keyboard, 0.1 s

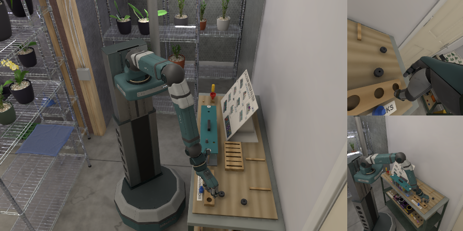R 142 1150 822, 1 100 -2, 57 -2 -82, 28, tips 15 17 124, 15 76 125, 6 43 74. Base. Camera 1236, -2 63 77, 100 3 0

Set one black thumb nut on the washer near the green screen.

> a1 x1 B 0 0 1.7
